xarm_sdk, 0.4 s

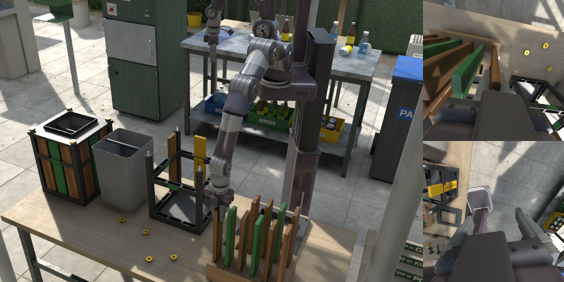R 301 -282 618, 0 0 -100, 0 -100 0, 94. L 285 558 306, 0 0 -100, 89 -45 0, 20. Base. Camera 347 1718 1323, -2 -86 -51, -100 1 2
right.set_servo_cartesian([301.2, -282.5, 618.0, 180.0, 0.1, 0.0])
right.set_gripper_position(850)
left.set_servo_cartesian([285.1, 558.1, 306.3, -179.9, 0.3, 63.3])
left.set_gripper_position(183)
base.move(0.0, 0.0, 0.0)

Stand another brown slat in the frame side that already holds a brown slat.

right.set_servo_cartesian([301.2, -282.3, 618.0, 180.0, 0.1, 0.0])
left.set_servo_cartesian([285.3, 559.1, 343.8, -179.9, 0.2, 63.3])
left.set_gripper_position(3)
